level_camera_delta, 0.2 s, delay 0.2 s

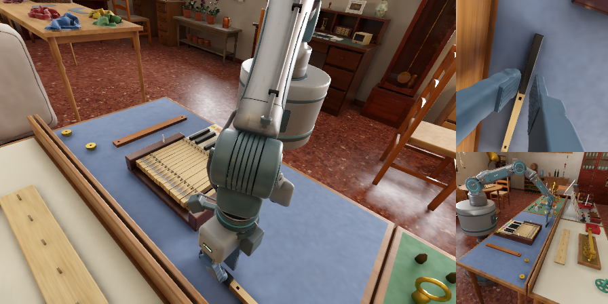R 41 429 219, 0 100 0, 68 0 74, 17. Base. Camera 1196, 6 60 80, 100 -10 0

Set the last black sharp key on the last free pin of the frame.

R500519499500500500500 B500500500
